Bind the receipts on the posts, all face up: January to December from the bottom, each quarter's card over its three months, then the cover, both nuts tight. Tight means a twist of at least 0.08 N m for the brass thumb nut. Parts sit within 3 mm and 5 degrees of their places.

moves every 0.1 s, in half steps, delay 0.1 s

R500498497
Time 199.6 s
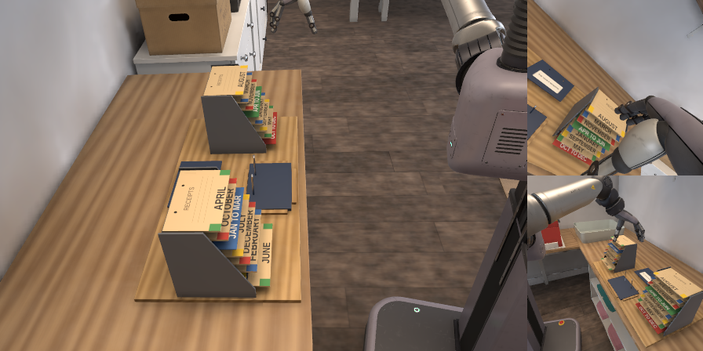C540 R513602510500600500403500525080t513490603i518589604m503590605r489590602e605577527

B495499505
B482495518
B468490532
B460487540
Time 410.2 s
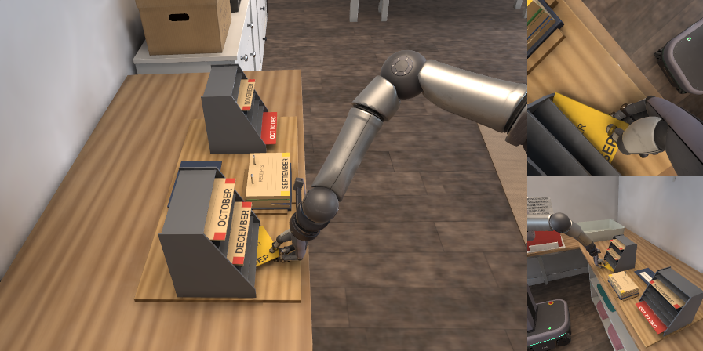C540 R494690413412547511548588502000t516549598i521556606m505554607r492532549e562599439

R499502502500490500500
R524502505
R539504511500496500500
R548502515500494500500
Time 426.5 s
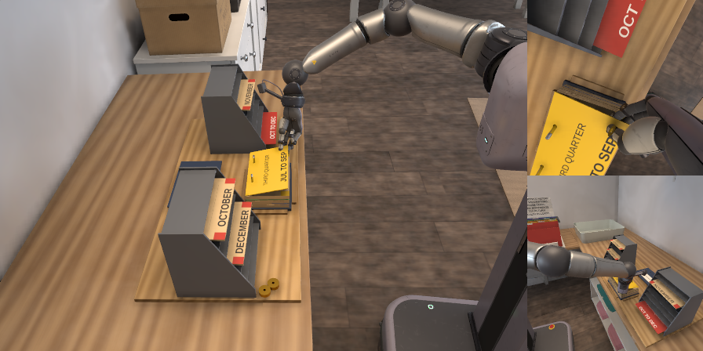C540 R502677492460548422535587535000t515547599i521556606m505555607r492532549e580603522

Rt498480503i500501500m500501500
Rt498486501
Rt499495500
Rt500500499
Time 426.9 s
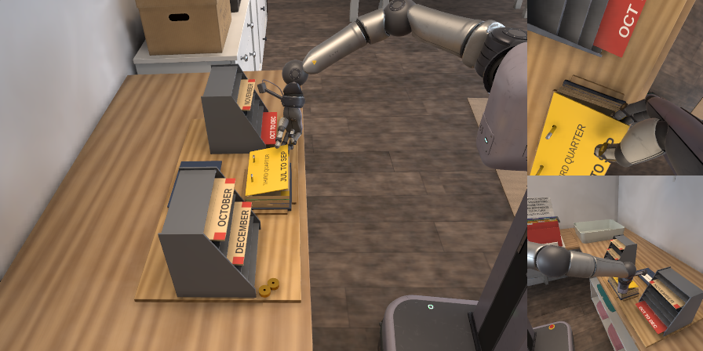C540 R502677492460547422534587535023t512520606i521556606m505555607r492532549e580603522

Rt500502499
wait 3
R503498502t501507500i499495500m500496499r500502507
R507496507
R515494523t501506500m500497499
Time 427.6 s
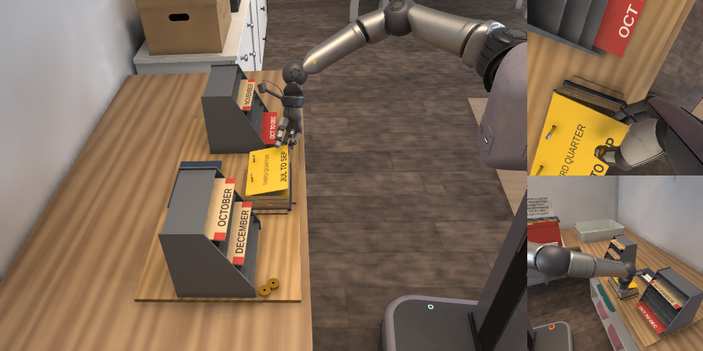C540 R502677492460547422534587535020t512522605i521555606m505554607r492532550e580603523

R528494537499502502500
R540492544496508505500i500499499
R552492540493516510500
R554494517488526516500
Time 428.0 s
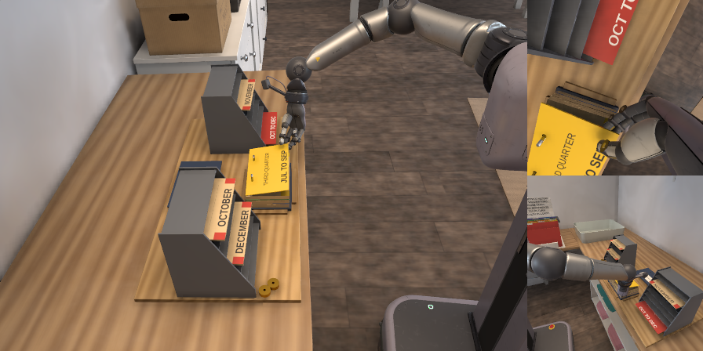C540 R504676496459547422534587535011t512527605i520551606m505551606r492534556e584603525

R551496490485534521500
R543498467484538526500
R538498454484540526500
R533498445486540527500
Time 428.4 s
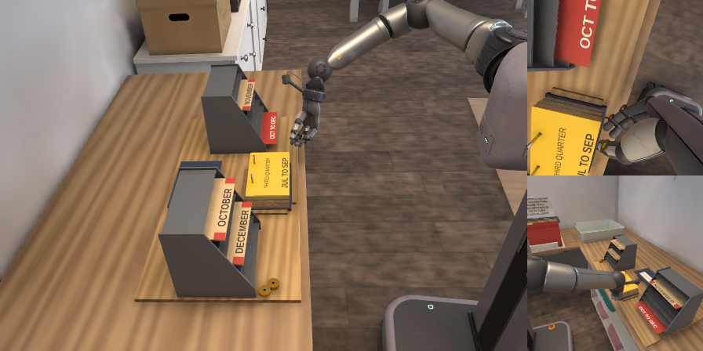C540 R512675498442537427530593523011t512527605i520551605m505551606r492534556e598603532

R527498438487540528500
R518496441491534523500
R511494447493528517500
R506492450493522513500
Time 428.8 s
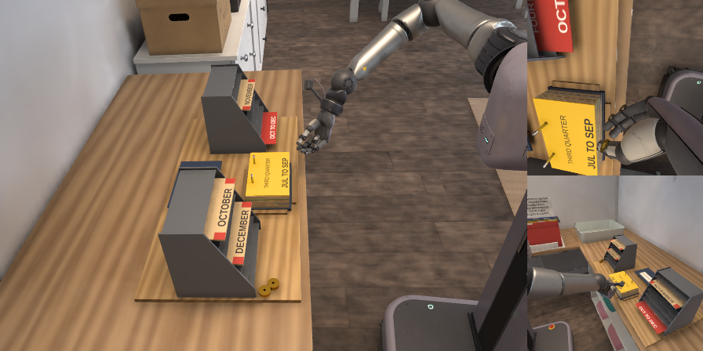C540 R516675490423523440520597511011t512527605i520551605m505551606r492534556e605602535

R505494452493518510500
R503492448495520511500
R497488436496526512500
R488482420499534514500
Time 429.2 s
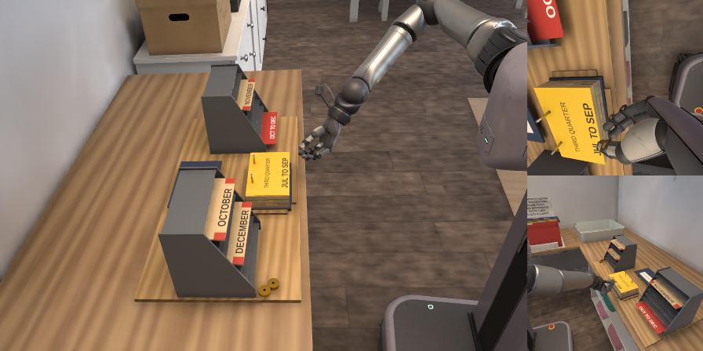C540 R517674483416516448515599506011t512527605i520551605m505551606r492534556e604603534

R474474400499542514500
R463466380499546514500
R454460366497548510500
R450458358498546506500
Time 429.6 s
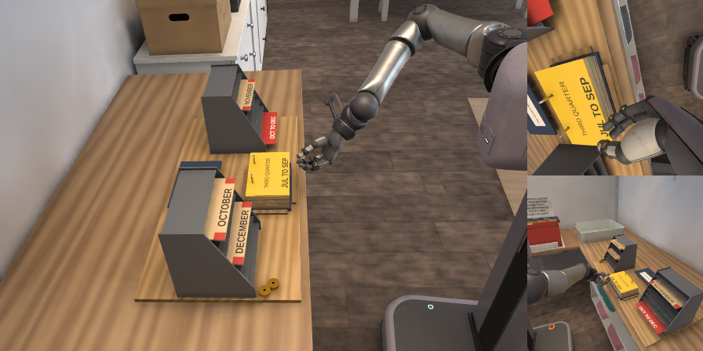C540 R514671469407511465510599504011t512527605i520551605m505551606r492534556e597612532

R447458358499544502500
R444460359501540496500
R443460360500536490500
R440458361501530486500
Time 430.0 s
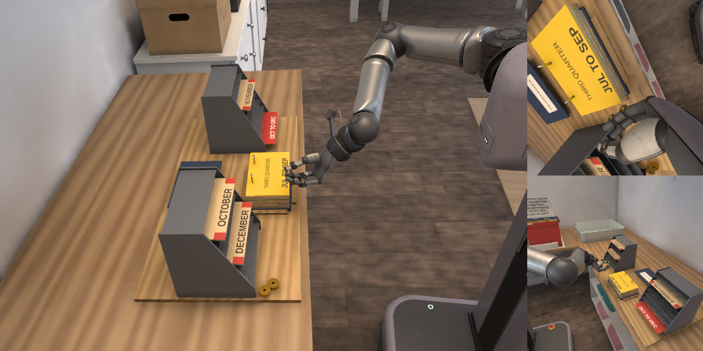C540 R506665448401508488508600501011t512527605i520551605m505551606r492534556e573616515

R438458364500522476500e411490347
R433456368501514468500e430484351
R429460380499508460500
R426464397497502456500
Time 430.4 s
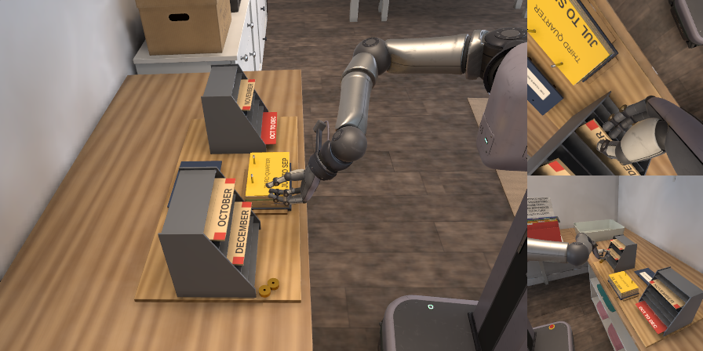C540 R496659427402519503519598500011t512527605i520551605m505551606r492534556e558615492

R432470424496500458500
R439478448495500462500
R452484470497500470500
R464490484498500479500
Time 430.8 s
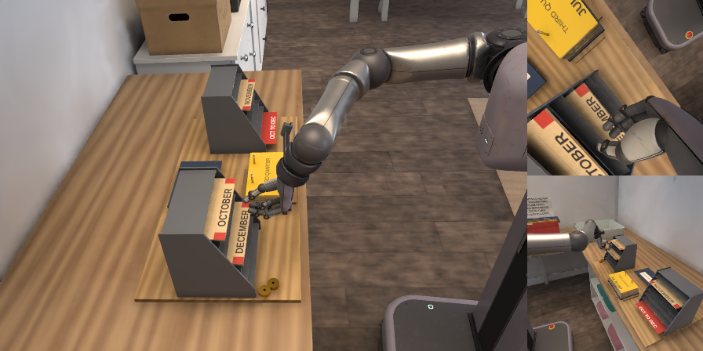C540 R485655413409541504541591499011t512527605i520551605m505551606r492534556e553612471

R479494492499498487500
hold
hold
hold
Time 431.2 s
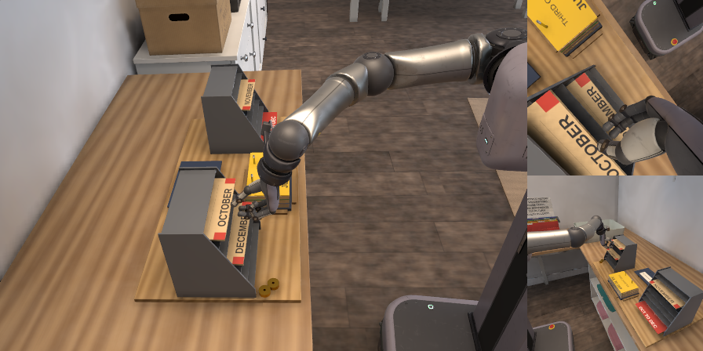C540 R480654411414550503550586498011t512527605i520551605m505551606r492534556e553610464

hold
R489496502
R476496502499502502500
R469496502
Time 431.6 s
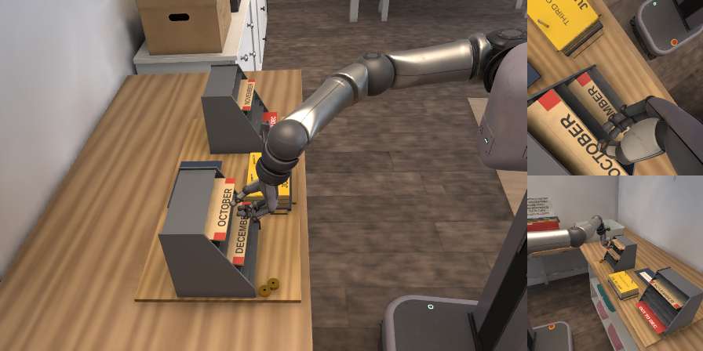C540 R479654411414550503550586498011t512527605i520551605m505551606r492534556e553610463

R472498502
R482498502
hold
R497498500
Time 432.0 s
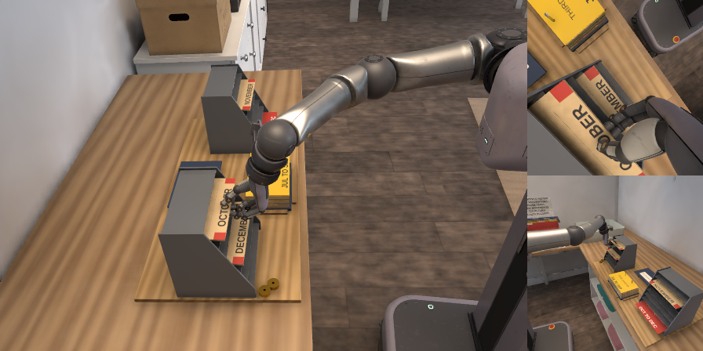C540 R475654412414550504550587498011t512527605i520551605m505551606r492534556e553610460

hold
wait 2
Rt500506499i500496500m500494499
hold
Rt500506500i500495500m500495500
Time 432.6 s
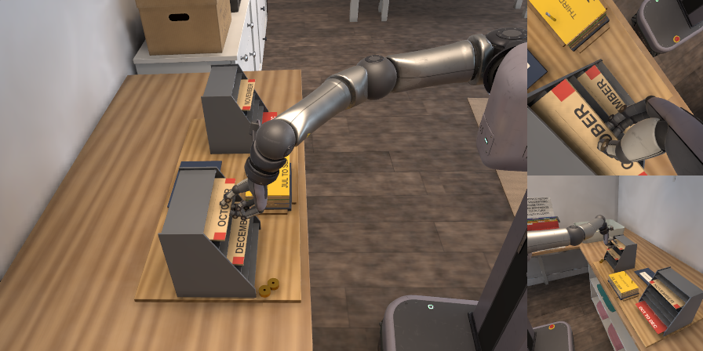C540 R475654412413550504550587497006t513530604i520549605m505548605r492534556e553610459

Rt500499500i500495500m499500500
Rt500503499i499498500m500498499
Rt501513495i498495498m500494497r500500498
Rt503521491i498492496m500491495
Rt503522490i498491495m499490495r500500497
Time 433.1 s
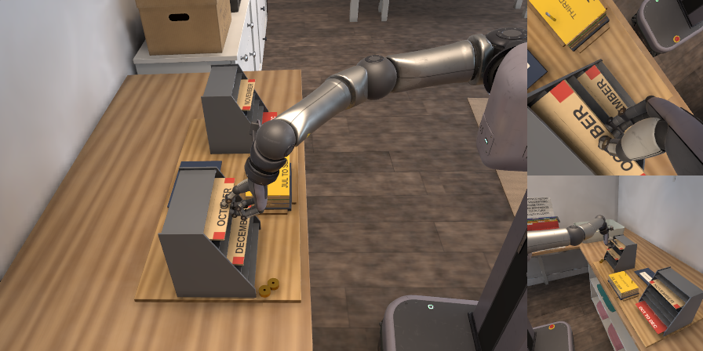C540 R475654412413550504550587497002t512531604i520546606m505546605r492534555e553610459

Ri498490496m498489495
Rr500500498
R508498499500500503500m499489494r500500498
R518498498501500508500m501489494r500500498
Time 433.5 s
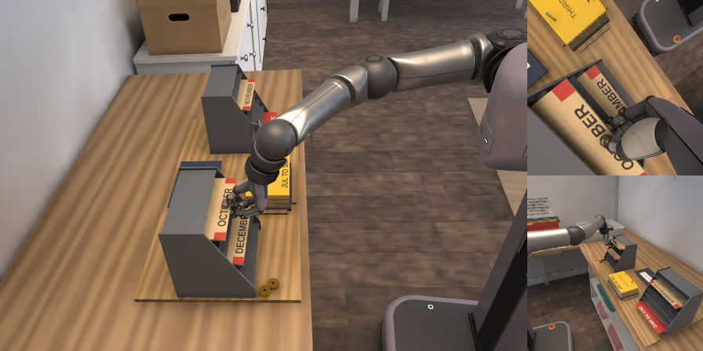C540 R475654412413550504550587497000t512534603i520546605m503546605r492534552e553610459

R537500497501500516500
R555500495502500524500i497490495r500500498
R581500494502500531500
R605500494502500538500
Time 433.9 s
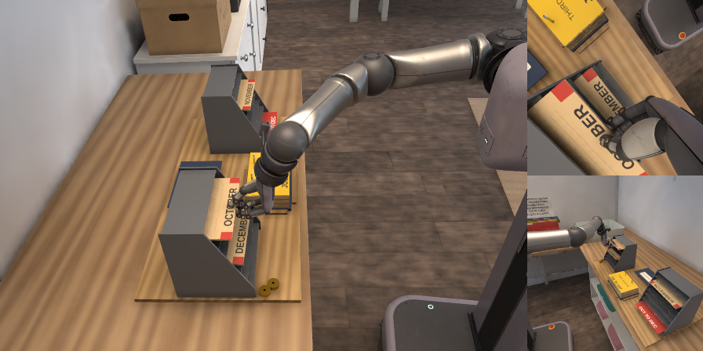C540 R479654411410544504544590498000t513534603i520546605m505546605r492534550e553610465

R628502494502498541500r500501498e506508566
R644504495501498536500e507508555
R642510511502498528500e510514551
R631518540500500520500
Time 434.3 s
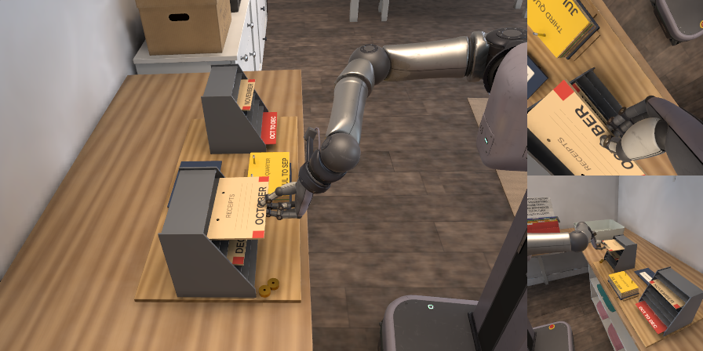C540 R496653411403524504524597500000t512534604i519545605m505545605r492535548e553611476

R608530576501500513500t502520491m499491495r500501499
R584540602500500507500
R561550620501500506500
R545554629
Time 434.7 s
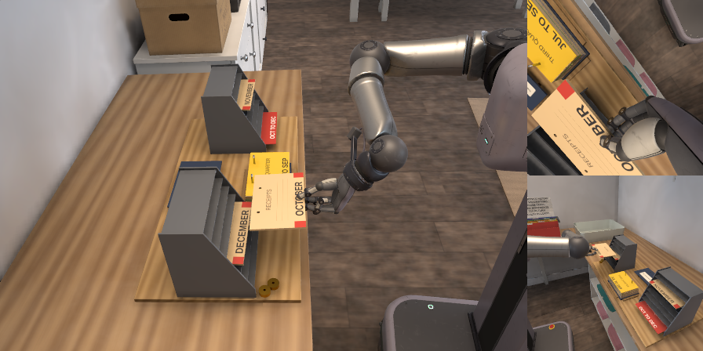C540 R514657420401514503514599500000t512533604i519545604m503544604r492536547e556613488

R535556633499502504500
R529556634500502503500
R525554636500502503500
R522552637500500503500
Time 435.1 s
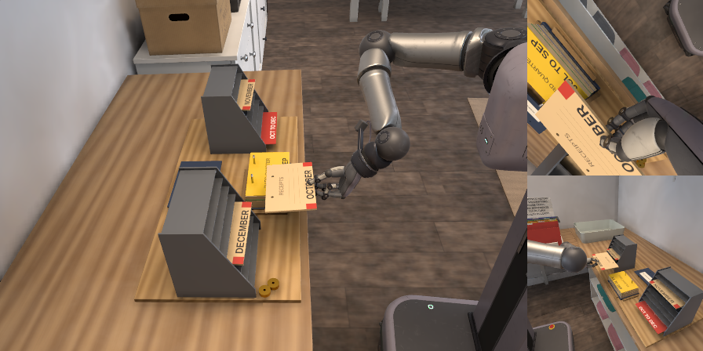C540 R520666441401512504512599499000t512533604i519545604m503544604r492536547e566615507

R518544632500500503500
R512534620
R507522599
R504514577
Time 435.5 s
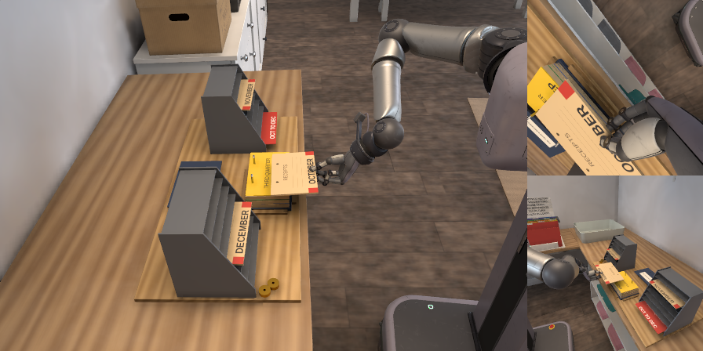C540 R522673463401511504511599499000t512533604i519545604m503544604r492536547e581615522

R503508551t501521490m502492496
R502504528
hold
hold
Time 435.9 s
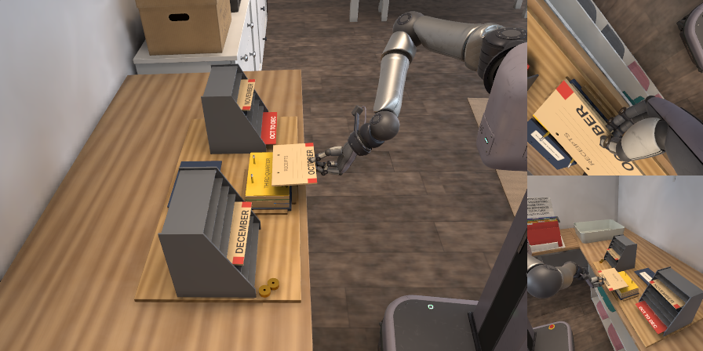C540 R523675473401510504510599500000t512533604i519545604m505544604r492536547e590613528

Ri499492497m498493497
hold
Rt501521491r500498501
Rm499492496
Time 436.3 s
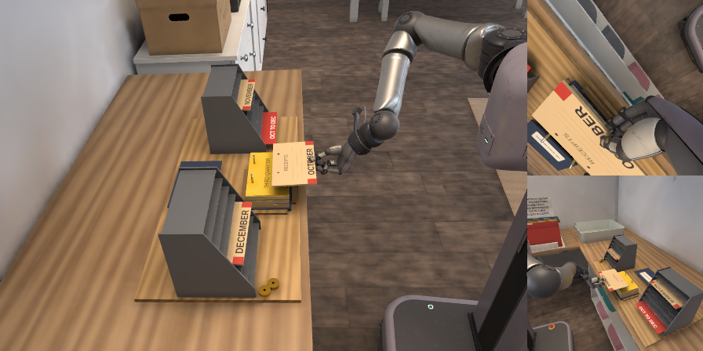C540 R523675474401510504510599500000t512533604i520545604m505545605r492536547e590613528

Rr500498501
Rr500498501
Rr500498501
Ri497491496m501491495r500498501
hold
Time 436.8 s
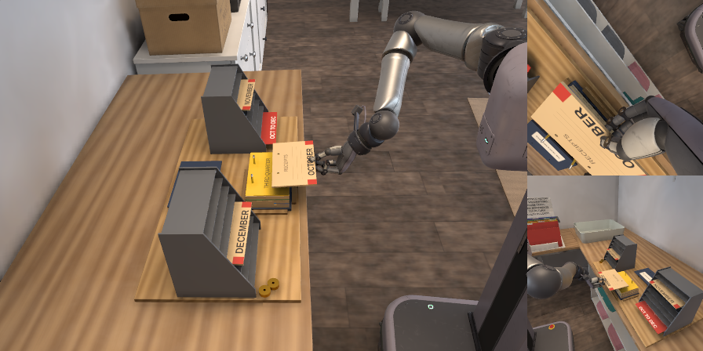C540 R523675474401511504511599500000t511533604i520545605m504545605r492532548e590613528

hold
hold
hold
R474490501499502502500
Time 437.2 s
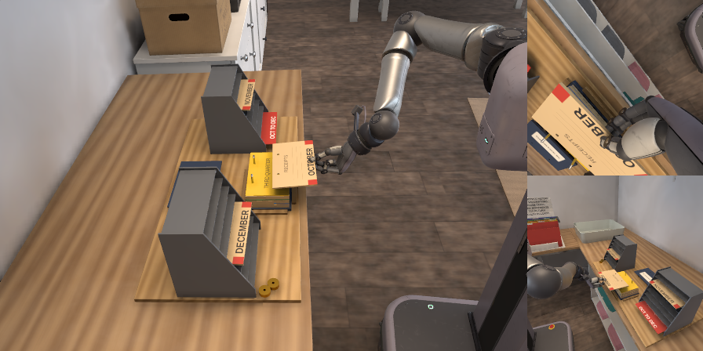C540 R523675474401511504511599500000t511533604i518544604m506545605r492531549e590613528

R452484502498504503500
R430484504
R429492503
R434500502499502502500
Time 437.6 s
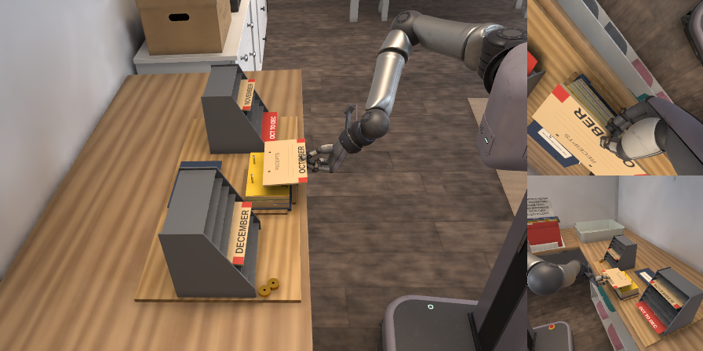C540 R516674474401509505509600498000t511533604i518544604m506545605r492531549e588612527

R446504500
R463506500
R476508500
R488508499
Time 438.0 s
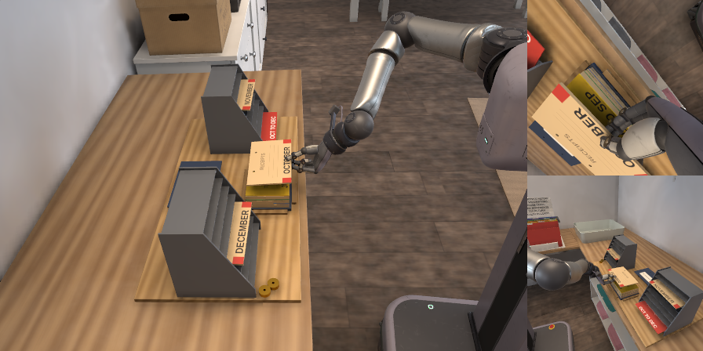C540 R508674474401509506509600498000t511533604i518544604m506545605r492531549e583612524

R494510498
R498510499
R500512500
R501508498
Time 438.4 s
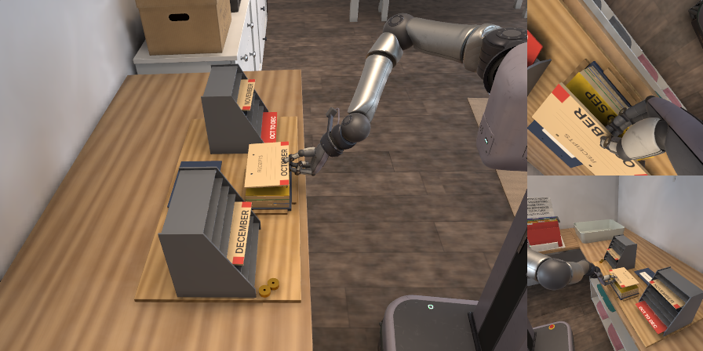C540 R506676475401509506509600498000t511533604i518544604m506545605r492531549e582613523

hold
hold
hold
R501500498499500492500
R500500497499500484500
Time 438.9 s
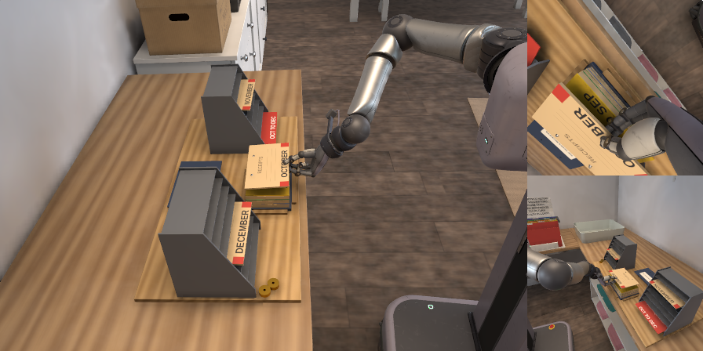C540 R506677475401509506509600498000t511533604i518544604m506545605r492531549e582613523

R497498498498500476500
R497498498499500474500
hold
R500498497498502489500
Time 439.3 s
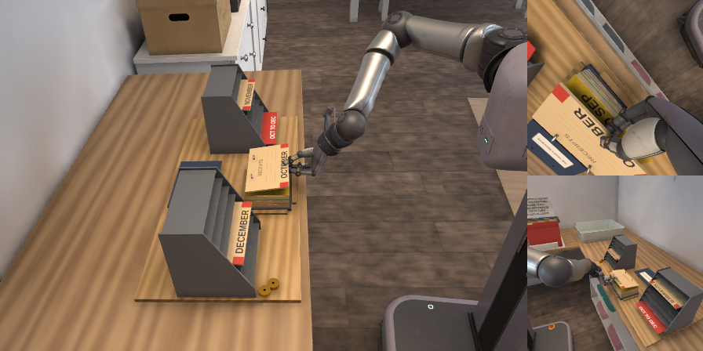C540 R506678474402519506519598497000t511533604i518544604m506545605r492531549e580610523

R501498498
hold
hold
hold
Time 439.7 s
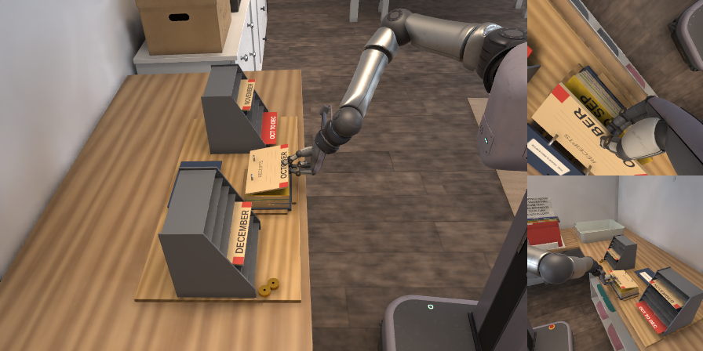C540 R506678475403524507524597496000t511533604i518544604m506545605r492531549e580609522

R504498498t501511496i499496498m499495498
R512498497t499500500i500499500m500499500
R530494497t500499500i500502500m500502500
R546490501501500498500t500498500i500503500m500503500
R554486524501506491500t500497500i500504500m500504500
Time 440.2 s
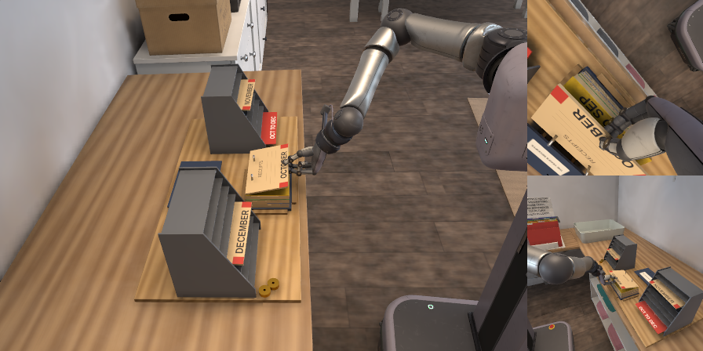C540 R507678474403524506524597496002t511531605i518545605m507546605r492531549e580609523

R549484552503514485500i500502500m500503500
R526478588503518482500t501498500i501502501m500503500r500501503e560482536
R501472612502518484500m499502500r500501504e565480537
R481466629500516490500i501502500r500501504
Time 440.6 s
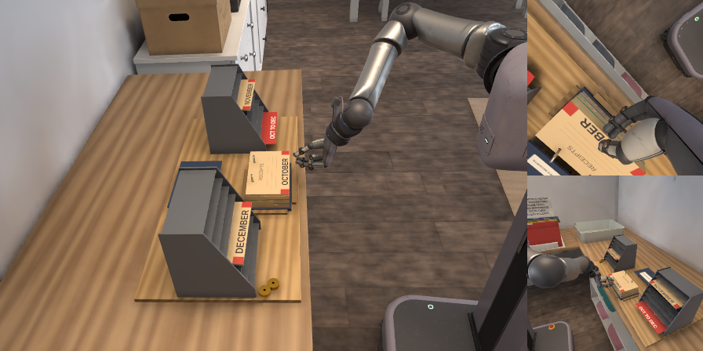C540 R514676479405528510528596496007t511529605i518548605m507549605r492532549e587607527

R469462635499512494500i501501500r500501504
R463460636500510497500
R459458636500506497500r500501502
R455458635501500496500
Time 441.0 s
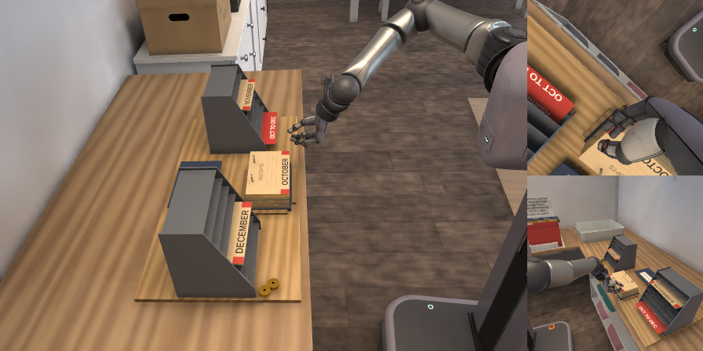C540 R510671502408534519534594493010t512528605i520550605m506551605r492533555e597604532

R450458634500494493500
R444460629498486489500
R436462619499478484500
R431468596497476483500
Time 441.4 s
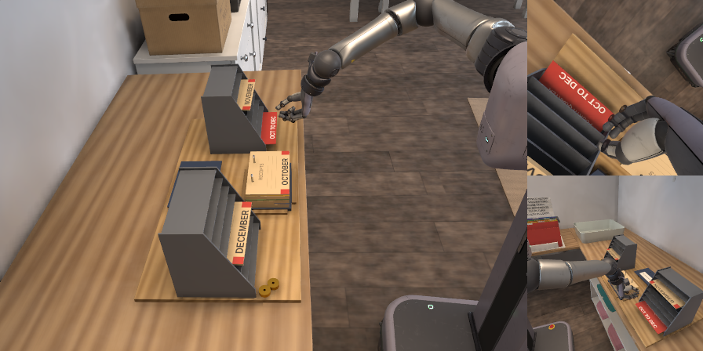C540 R503665524409538517537592494010t512528604i520551605m506551605r492534556e600601533

R430472570498478482500
R440480546499484484500
R451486527499488487500
hold
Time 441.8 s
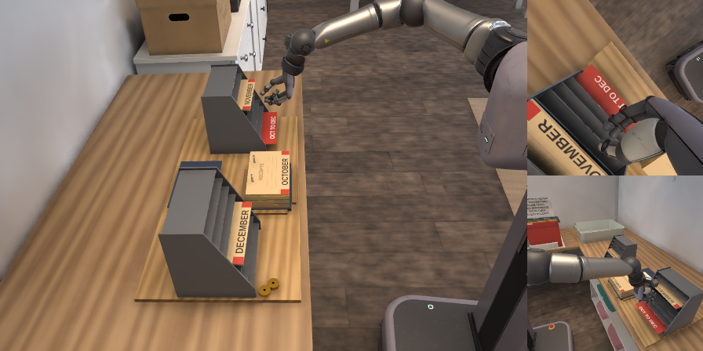C540 R492661537412547506547588497010t512528604i520551605m506551605r492534556e590600529

hold
hold
R500498500500500500500
hold
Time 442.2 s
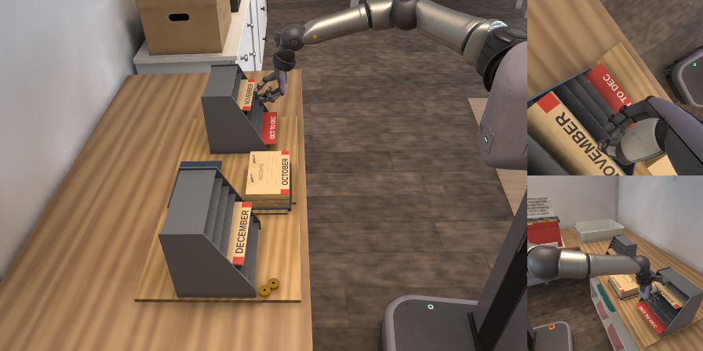C540 R488660539413550503550587499010t512528604i520551605m506551605r492534556e585601526

R500498497
hold
hold
hold
R502496497
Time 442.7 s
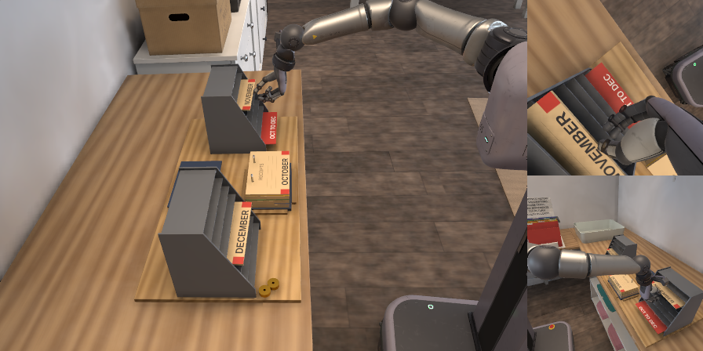C540 R488660539413550503550587499010t512528604i520551605m506551605r492534556e585601526

hold
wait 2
R487496498
R474496498
R465498497
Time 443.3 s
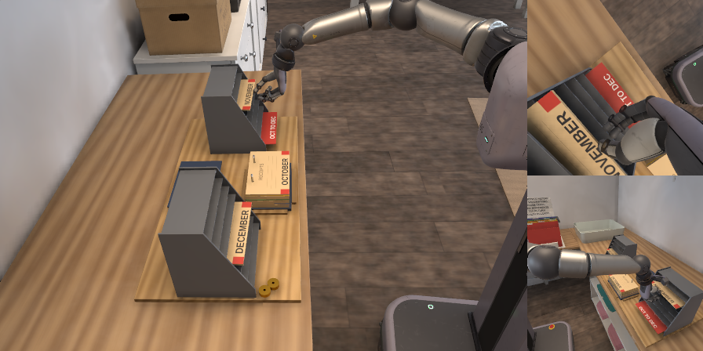C540 R487660539413550503550587498010t512528604i520551605m506551605r492534556e585601526

R468500499
R478498499
hold
hold
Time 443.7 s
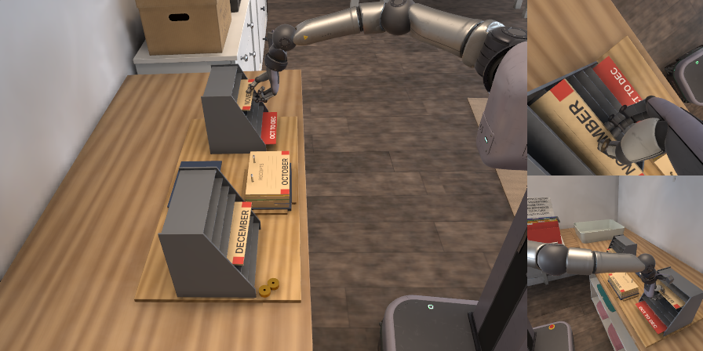C540 R482660539414550503550587499010t512528604i520551605m506551605r492534556e579602522

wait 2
Rt501505500i500495500m500495500
hold
Rt500505500i500494500m500495500
Rt500501500i500499500m500499500
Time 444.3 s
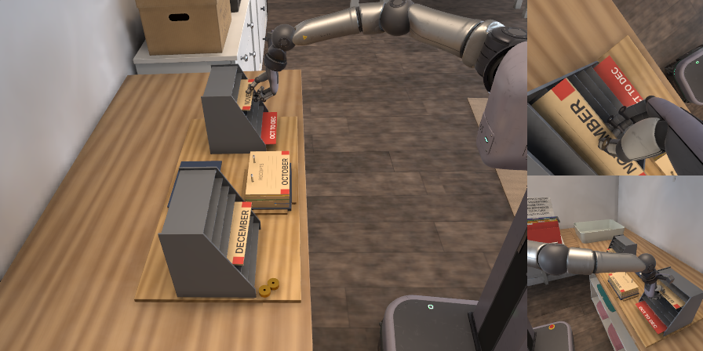C540 R482660539413550503550587498004t512531605i520548606m506548605r492534556e579602521

Rt501509497i499495498m499496498r500500499
Rt502518492i498492496m499493496r500500497
Rt503523489i497489495m499490494
Rr500500497
